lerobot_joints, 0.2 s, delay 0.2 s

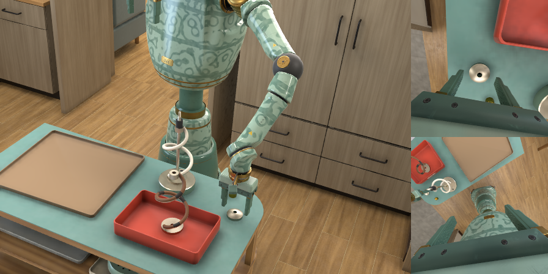R joints 123 10 -90 108 -91 103 -115, 284 24 518, 0 0 -100, 0 -100 0, 110. L joints 47 63 -91 68 100 -52 32, 348 514 39, -1 0 -100, 20 -98 0, 70. Torso joints 512. Base. Camera 1405 1222 1108, -66 -53 -54, -66 75 6
{"right_j1.pos": 122.9, "right_j2.pos": 9.7, "right_j3.pos": -90.4, "right_j4.pos": 108.5, "right_j5.pos": -90.9, "right_j6.pos": 102.8, "right_j7.pos": -114.8, "right_grip.pos": 100, "left_j1.pos": 46.9, "left_j2.pos": 63.1, "left_j3.pos": -91.4, "left_j4.pos": 67.6, "left_j5.pos": 99.6, "left_j6.pos": -52.2, "left_j7.pos": 31.8, "left_grip.pos": 64, "t1.pos": 511.8, "forward.pos": 0.0, "left.pos": 0.0, "turn_left.pos": 0.0}

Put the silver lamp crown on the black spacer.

{"right_j1.pos": 122.9, "right_j2.pos": 9.7, "right_j3.pos": -90.4, "right_j4.pos": 108.5, "right_j5.pos": -90.9, "right_j6.pos": 102.8, "right_j7.pos": -114.8, "right_grip.pos": 100, "left_j1.pos": 44.3, "left_j2.pos": 59.0, "left_j3.pos": -90.6, "left_j4.pos": 61.0, "left_j5.pos": 100.9, "left_j6.pos": -49.7, "left_j7.pos": 27.7, "left_grip.pos": 64, "t1.pos": 511.8, "forward.pos": 0.0, "left.pos": 0.0, "turn_left.pos": 0.0}
